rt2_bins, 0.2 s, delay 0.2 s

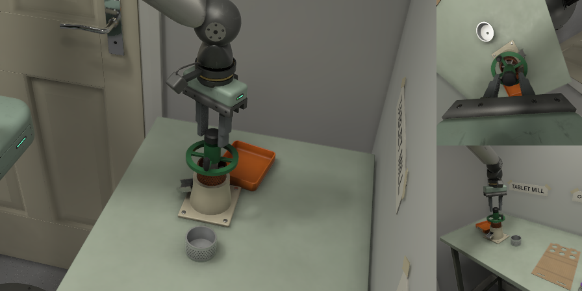R 574 81 175, 0 0 -100, -89 46 0, 40. Camera 770 -739 806, -17 77 -62, 97 25 4

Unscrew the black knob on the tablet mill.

0 128 128 128 128 128 129 246
